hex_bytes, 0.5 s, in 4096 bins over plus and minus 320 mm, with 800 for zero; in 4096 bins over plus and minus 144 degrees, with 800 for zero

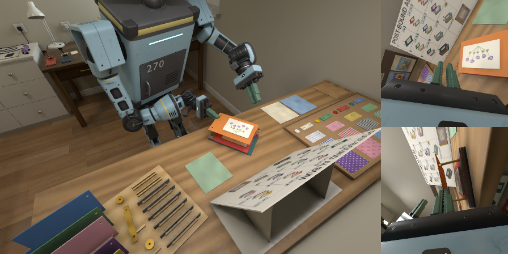R 102 537 627, 62 0 -78, 0 100 0, 1. L 245 416 588, 24 54 -81, -51 78 37, 10. Base. Camera 600, -2 69 73, 100 3 0

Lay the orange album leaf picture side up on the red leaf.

7FF82E801800800800FFF800800800800800800E79800800800
